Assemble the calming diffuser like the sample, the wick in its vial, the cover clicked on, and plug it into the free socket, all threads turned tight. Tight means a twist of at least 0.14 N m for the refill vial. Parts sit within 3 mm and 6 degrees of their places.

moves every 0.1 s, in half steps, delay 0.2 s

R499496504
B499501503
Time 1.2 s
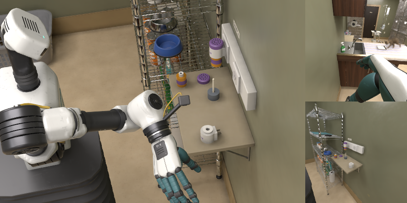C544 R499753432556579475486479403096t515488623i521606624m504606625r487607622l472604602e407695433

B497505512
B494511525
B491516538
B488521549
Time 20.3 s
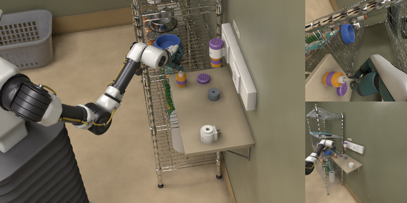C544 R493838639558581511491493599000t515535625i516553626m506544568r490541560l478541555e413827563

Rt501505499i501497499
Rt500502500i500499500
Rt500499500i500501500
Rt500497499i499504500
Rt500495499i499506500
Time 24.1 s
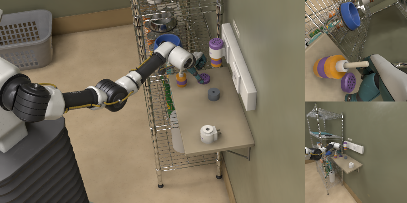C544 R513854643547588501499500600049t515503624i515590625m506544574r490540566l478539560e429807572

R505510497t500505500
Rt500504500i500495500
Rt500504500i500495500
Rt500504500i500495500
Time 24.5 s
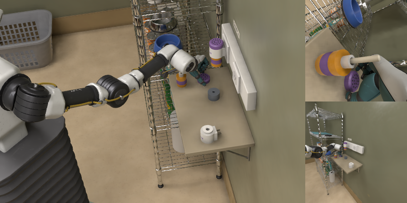C544 R515858643547588501499500600041t515508624i515584625m506544574r490540566l478539560e431804573

Rt500504500i500495500
Rt500504500i500495500
R496496499t500499500i499500500
Rt500507499i500493499m500500499r500500499l501500499
Rt501515498i501486498m500500497r500500497l501500497
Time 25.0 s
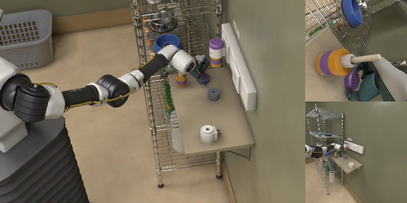C544 R515858643547588501499500600034t515512624i515578625m506544574r490540566l478539560e431803573

Rt502521497i503480496
Rm500500497r500500497
Rt501521497i502479496m500500497r500500497l501501497
Rm500500497
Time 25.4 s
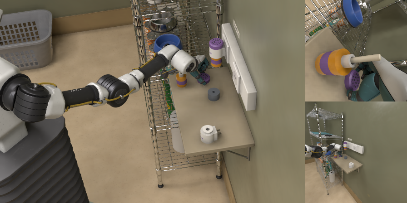C544 R515858643547588501499500600032t515514624i515577625m506544572r490540564l479539557e431803573

Rm500500497r500500497
R496490499t502522496m500500497r500500497l500500498
R496484497
R494474489500502500500m500500497r500501497l500500498
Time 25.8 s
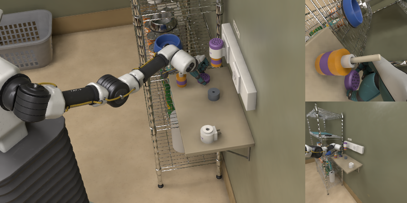C544 R515858643547588501499500600032t515514624i515576625m506544568r490540561l479540554e431803573

R492466474498504500500
R490460452500508500500m500500497l500501499
R488458431500512500500
R487460412500518500500t501521497m500501498r499501499l500501499
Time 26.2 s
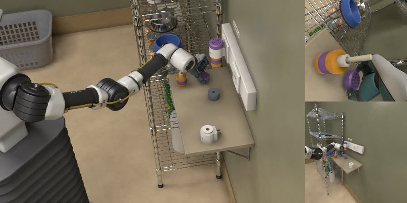C544 R515854641547588500500500600031t515514624i515576625m506544565r490541557l479540552e430807571

R489458404500520500500
R492462397500520500500
R495466393498520500500r500502499l500501500
R499472390498522500500
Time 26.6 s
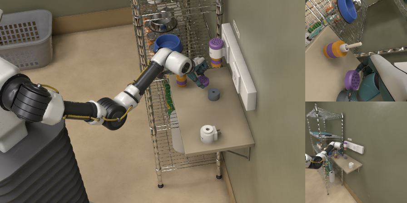C544 R513847625547588496511499599032t515514624i515576625m506545562r490541557l478541551e428820558

R500474388500524500500
R502480389500524500500
R504484389500524500500
R505490393500522502500
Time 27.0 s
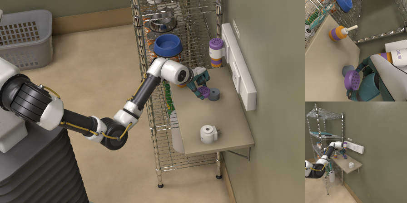C544 R513841603546588489525499597032t515514624i515576625m506545562r490543556l478542551e428827541

R504494397500522502500
R501498407498520500500
R499500416498520500500
R498502431500518500500
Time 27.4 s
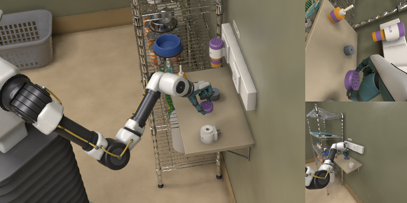C544 R515840581543588482540499592032t515514624i515576625m506545562r490543556l478542551e431827519

R498504443500514500500
R497502461500510500500
R496500477
hold
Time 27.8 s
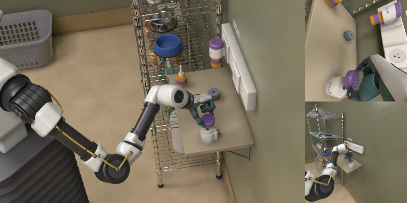C544 R515841566541588476551499586032t515514624i515576625m506545562r490543556l478542551e432823502

hold
hold
hold
R498500500t501525495i503476494
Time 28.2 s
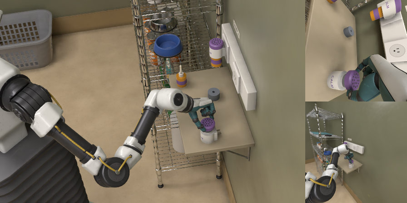C544 R515841563540588476553499585032t515514624i515576625m506545562r490543556l478542551e433821497

R498504498498500500500t502534491i505468490m500500501
R498510498498500502500t502535491i505467490
R496514497t503536490i504465489
R496516499
R496518499
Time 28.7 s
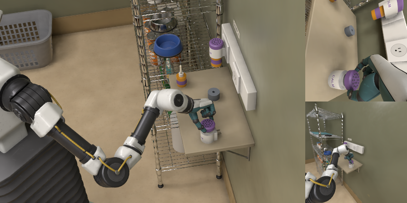C544 R515843562540588475553501585031t513515624i518576625m506545563r490543556l478542551e432822498

R498516500t507535490m500500499
R498516500
R498514502
R498520500t508536490
